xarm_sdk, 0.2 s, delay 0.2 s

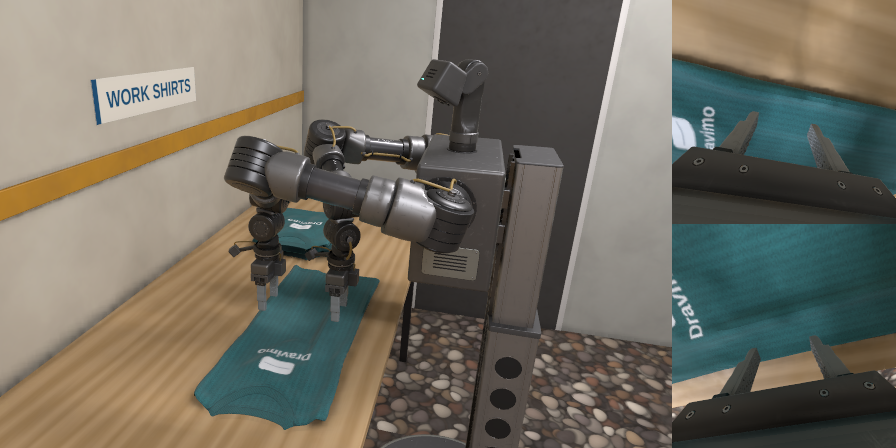R 307 90 75, 0 0 -100, 0 -100 0, 70. L 496 102 78, 0 0 -100, 0 -100 0, 69. Base. Camera 28 1229 749, 23 -91 -35, -97 -26 3
right.set_servo_cartesian([306.5, 90.4, 74.7, 179.9, 0.1, -0.1])
right.set_gripper_position(540)
left.set_servo_cartesian([496.1, 101.7, 78.1, -179.8, 0.0, 0.1])
left.set_gripper_position(534)
base.move(0.0, 0.0, 0.0)

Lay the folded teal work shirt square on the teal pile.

right.set_servo_cartesian([306.9, 99.2, 32.5, 180.1, 0.0, -0.1])
left.set_servo_cartesian([495.6, 100.4, 32.7, -179.9, -0.1, 0.1])
base.move(0.1, 0.0, 0.0)
